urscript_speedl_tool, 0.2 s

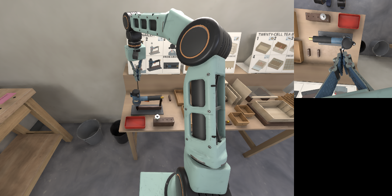R -59 359 549, 1 100 -1, -93 0 -36, 3. Base. Camera 1473, 0 70 72, 100 0 0

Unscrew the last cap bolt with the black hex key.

speedl(in_tool([-0.002, 0.011, -0.001, 0.02, 0.00, 2.05]), a=5)
rq_move(255)
set_base([0.000, 0.000, 0.00])
